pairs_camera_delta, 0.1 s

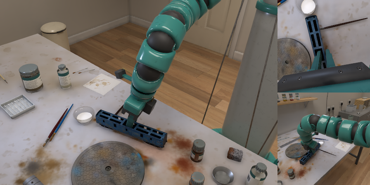R -21 88 751, -24 70 68, 45 -54 71, 15. Camera 569, 0 -80 -60

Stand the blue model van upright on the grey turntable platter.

position x=+1 y=-1 z=+2 rotation rx=-0.1 ry=+0.1 rz=+0.0
